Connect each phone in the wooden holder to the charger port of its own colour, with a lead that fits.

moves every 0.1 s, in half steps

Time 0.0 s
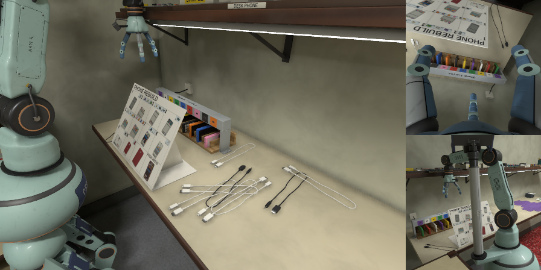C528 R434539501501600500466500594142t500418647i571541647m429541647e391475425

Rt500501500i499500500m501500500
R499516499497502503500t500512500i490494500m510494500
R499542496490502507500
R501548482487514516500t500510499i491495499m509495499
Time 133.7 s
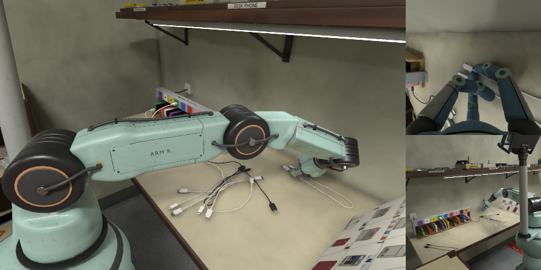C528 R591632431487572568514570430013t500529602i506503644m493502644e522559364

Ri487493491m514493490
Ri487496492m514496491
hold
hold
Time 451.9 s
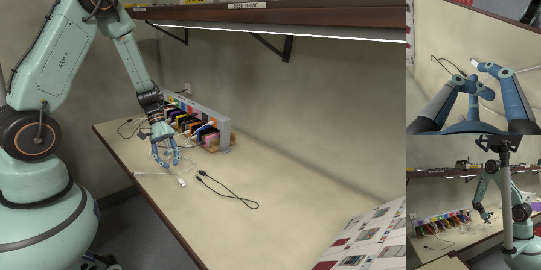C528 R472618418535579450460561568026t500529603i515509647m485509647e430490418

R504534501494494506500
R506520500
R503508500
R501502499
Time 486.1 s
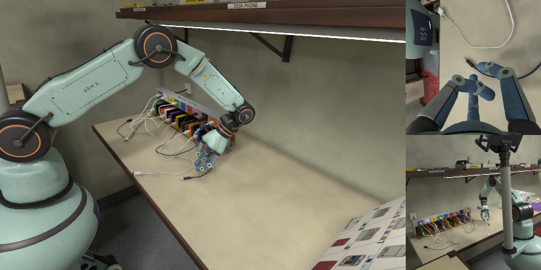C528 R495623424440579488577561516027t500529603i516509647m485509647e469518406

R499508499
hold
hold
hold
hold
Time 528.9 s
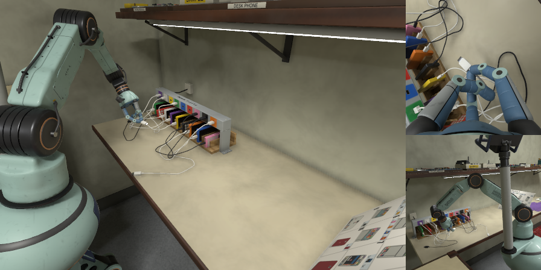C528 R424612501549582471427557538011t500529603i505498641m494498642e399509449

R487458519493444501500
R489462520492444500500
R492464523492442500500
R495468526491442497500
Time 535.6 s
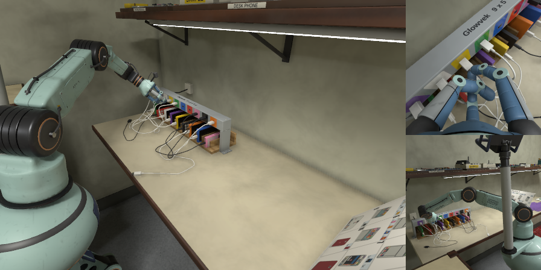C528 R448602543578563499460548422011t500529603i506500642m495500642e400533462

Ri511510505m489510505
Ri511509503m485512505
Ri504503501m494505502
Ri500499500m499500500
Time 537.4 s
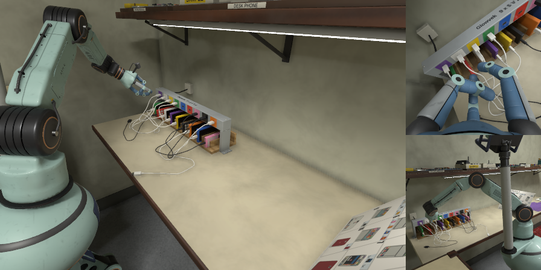C528 R426588540574560530480563425026t500529603i515509646m485508647e393508449

R408526463523464520500
R406542464520468528500
R413558468515472534500
R423568475512476537500
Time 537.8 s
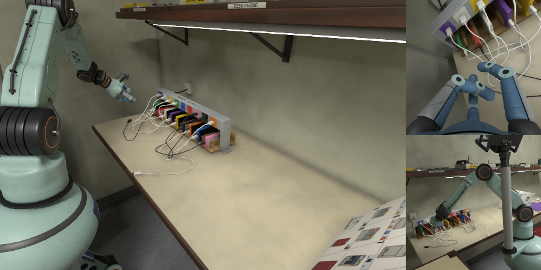C528 R406598533551567554483569430026t500529603i515509646m485508647e391497439

R436578482506484540500
R449582489502488538500
R469576498499494533500
R484564504497498523500
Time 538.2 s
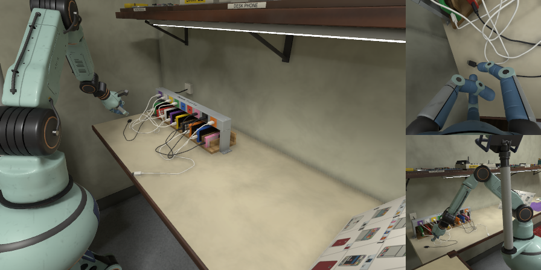C528 R395615531529576558471564429026t500529603i515509646m485508647e392499441

R492548509497498514500
R494538509
R500522506499500501500
hold
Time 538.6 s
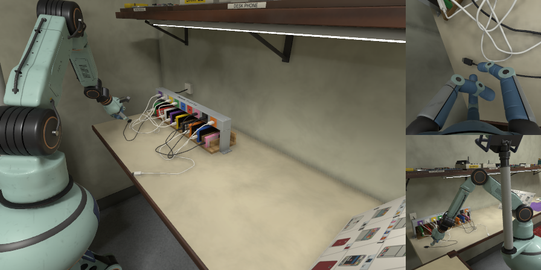C528 R394621533525578557469562428026t500529603i515509646m485508647e392503446

R501502501
hold
hold
hold
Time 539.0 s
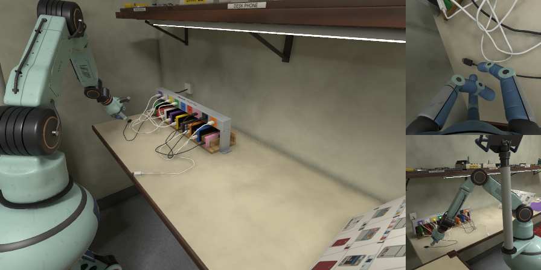C528 R394622533525578557469562428026t500529603i515509646m485508647e392504446

R507490507501486501500
R514482514503470500500
R517494514504468499500
R514512511503472500500
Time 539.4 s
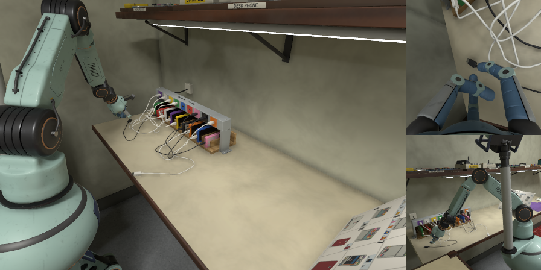C528 R396620535516577561481563425026t500529603i515509646m485508647e396502445

R507518507501480501500
R504510504501488501500
R501504501
R500502500501498499500
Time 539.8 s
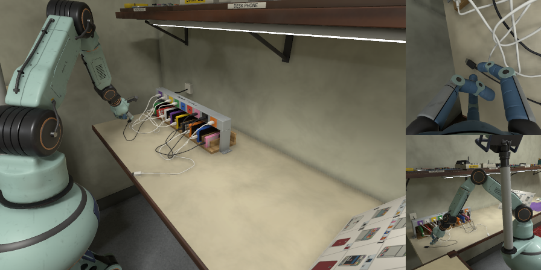C528 R398623536509577563488564424026t500529603i515509646m485508647e399504446

hold
hold
hold
hold
R494512509
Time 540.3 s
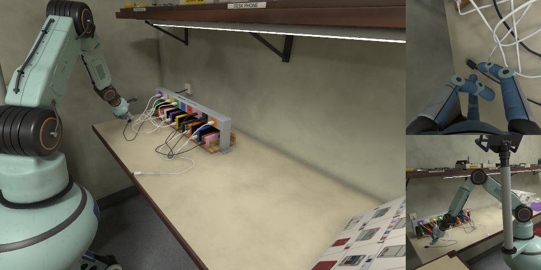C528 R397623536510577564489564424026t500529603i515509646m485508647e399504446

R489524517
R485530521
R486528520
R492526511501502501500
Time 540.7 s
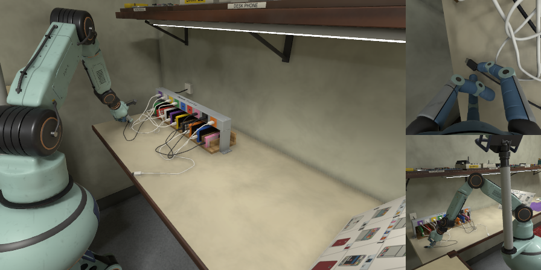C528 R395629540510577563488564424026t500529603i515509646m485508647e397509450

R499522504
R500514503
R500512500m500501500
R500512500i500502502m500503501
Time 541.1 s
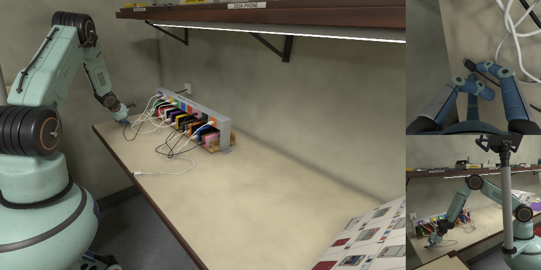C528 R394631540510576564488565425024t500529603i515506645m485506646e397512452

R500512500i501505503m500506502
Ri501509504m499510503
Ri503512504m498513503
Ri504516504m498516503
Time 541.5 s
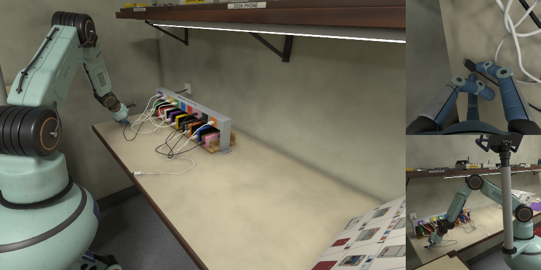C528 R394631540510576564488565425024t500529603i513506646m485507646e397512452

hold
Ri490495498m509496499
Ri480489488m521488488
Ri482490489m519490489
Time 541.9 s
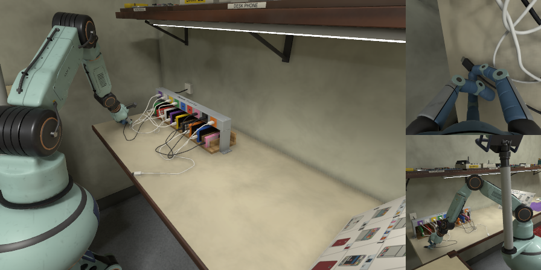C528 R394633540510576564488564425010t500529603i505500643m494501643e397512452

Ri487494491m514493491
Ri488497492
hold
hold
Rm512498493
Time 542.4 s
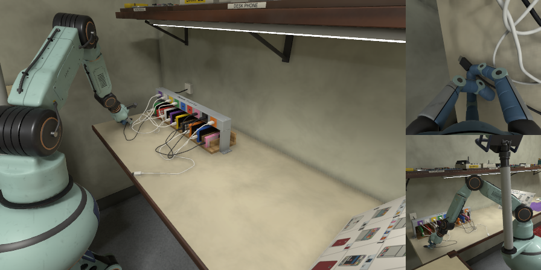C528 R394633540510577564488564425011t500529603i506497642m495498642e397513452

hold
hold
R498474490
R498446476503502500500
R504426453501506501500
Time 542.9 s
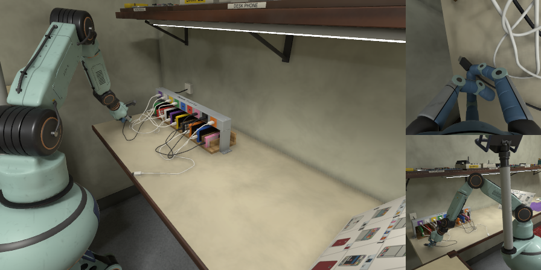C528 R394629539510576564487565425011t500529603i505497642m495498642e397508449

R512420433499508501500
R523424416497512500500
R534436408494516500500
R546448402492520500500
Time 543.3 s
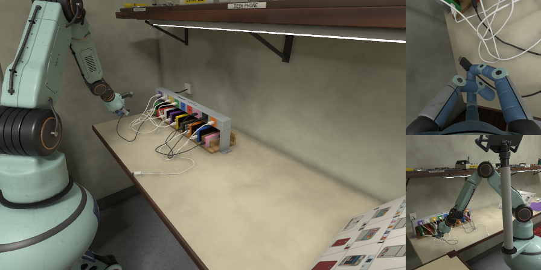C528 R398612524514576563482565426011t500529603i506497642m495498642e399491433

R554456402492522500500
R565464402492524500500
R575470406492526500500
R582478413493530499500
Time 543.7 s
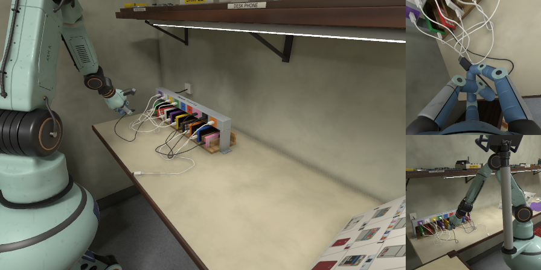C528 R410603503523579556469561427011t500529603i506497642m495498642e403481416

R588482421494532500500
R600484435496534499500
R610486451499534499500
R614492480500534497500
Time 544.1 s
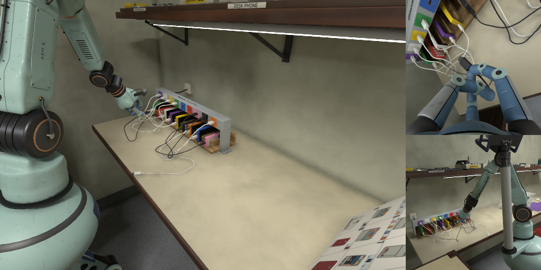C528 R434598486536581546451559436011t500529603i506497642m495498642e407477407

R618498511503532497500
R614506541504526496500
R604512557506520494500
R588516561506516494500
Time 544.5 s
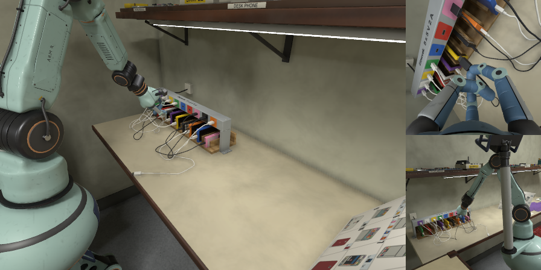C528 R458599493546579541441562448011t500529603i506497642m495498642e414482415

R573516554507512496500
R554514545506508497500
R539512532503506497500
R521506518
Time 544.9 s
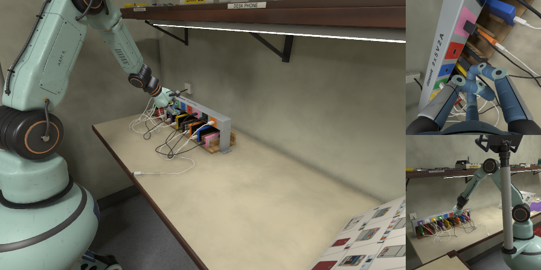C528 R470602502551577540439564454011t500529603i506497642m495498642e420488423

R509502508
R501500501
hold
hold
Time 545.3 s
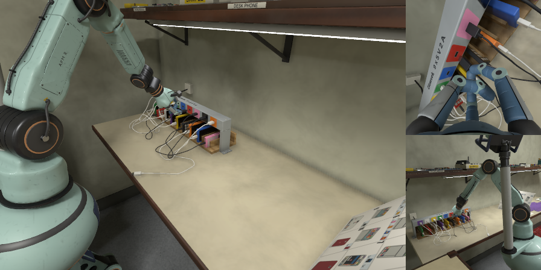C528 R471602503551576540439565454011t500529603i506497642m495498642e420489424

R504500501503500500500
R509498503504500501500
R510498504503500503500
R510498504503500503500
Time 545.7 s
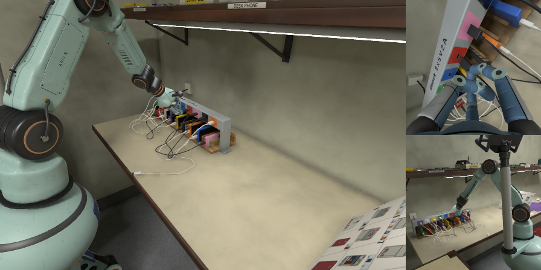C528 R472602503551576541439565455011t500529603i506497642m495498642e421489424

R506502506
R503504506
R501504507
R503504506
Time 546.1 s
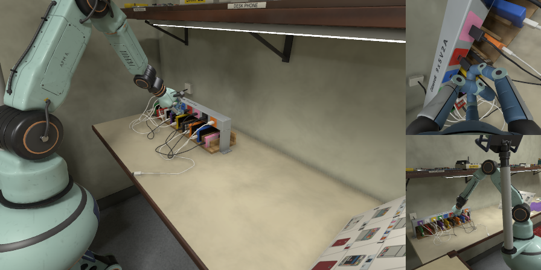C528 R473603505550576542438565456011t500529603i506497642m495498642e422490424

R501504504
R501502504
R503500503
R504498504
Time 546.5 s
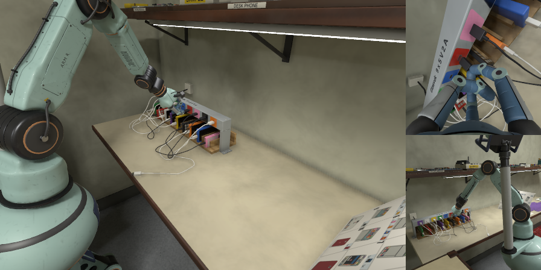C528 R474603505550576542438565456011t500529603i506498642m495498642e422491425

R507498504
R507498504
hold
hold
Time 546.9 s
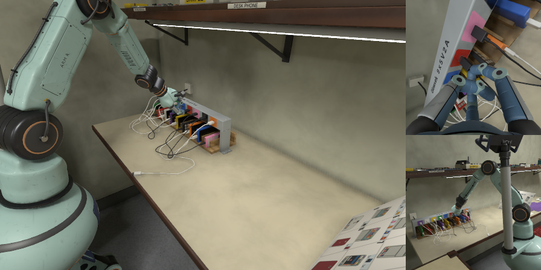C528 R474603506550576542438565456010t500529603i506498642m495499642e422491425

hold
R507498504
R509498506
R511498508
R514498511
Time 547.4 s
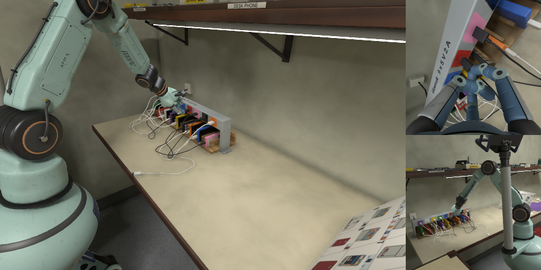C528 R475602506550576542438565456010t500529603i506500642m495500642e422491425

R519498513m512496492
R516498513
R513500510
R509504506i488493492m512493492
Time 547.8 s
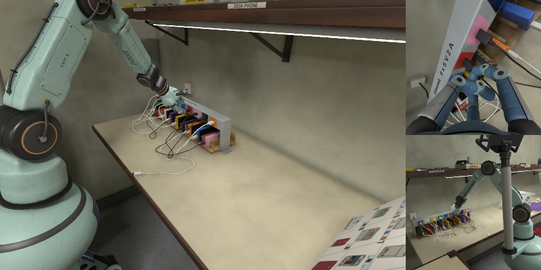C528 R476602507550576542438565456011t500529603i506502642m495502642e423491425

R504506504i487494492
R501506501
Ri487496493m512496493
Ri487496493m512496493
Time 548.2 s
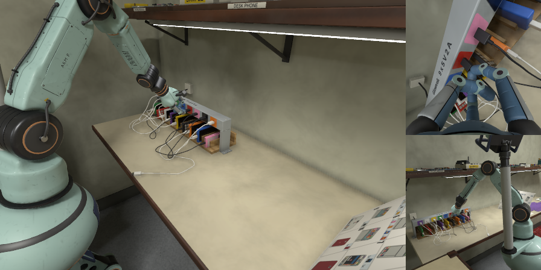C528 R476602507550576542438565456010t500529603i506499642m495500642e423491425

hold
hold
Ri508509505m491508505
Ri509509505m491509505
Ri510510505m489510505
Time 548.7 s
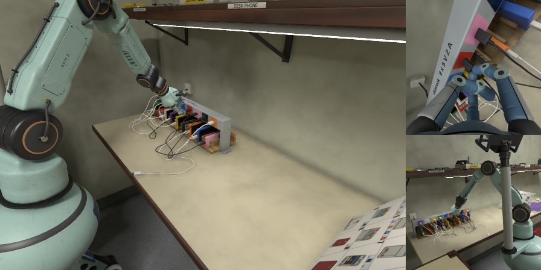C528 R476602507550576542438565456013t500529603i507502643m493503643e423491426

Ri511510504m490508503
Ri504503501m496502501
Ri500499500m500499500
hold
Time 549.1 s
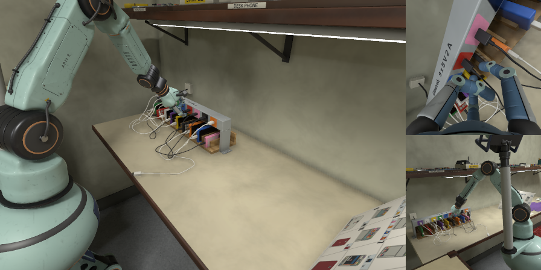C528 R476603507550576542438565456028t500529603i516510647m484509647e423491426

Ri498498499
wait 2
R494474494
R487446487501504501500
R480436478509516506500
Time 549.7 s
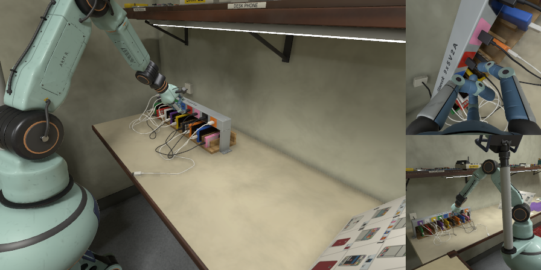C528 R475599507550576542438565456027t500529603i515509647m484509647e421488422

R476442471516530513500
R477456466520542520500
R480472461520550522500
R480484455519554524500
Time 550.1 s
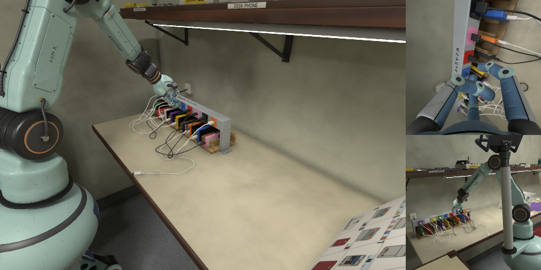C528 R470587499552577537421560487027t500529603i515509647m485509647e416482413

R478490451517554525500
R478494448516556527500
R480500446514558525500
R481504445513558524500
